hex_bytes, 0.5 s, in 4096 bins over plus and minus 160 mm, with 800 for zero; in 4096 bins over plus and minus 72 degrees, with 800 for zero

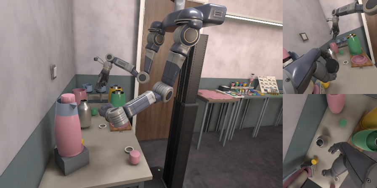R -305 290 1097, -12 53 -84, -28 79 54, 68, tips 15 5 125, 24 88 126, 6 88 125, -10 40 66, -21 39 60. L -147 378 775, -10 80 60, 56 54 -62, 50, tips 15 -15 125, 24 -79 125, 6 -79 125, -10 -42 56, -22 -42 51. Base. Camera 635, 2 29 96, 100 -8 0

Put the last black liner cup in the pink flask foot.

7896009FEA168386EB48F80080080080080080080080080080080080080080080081A42D69D98E8AE782A32800800800800800800800800800800800800800800800800800800
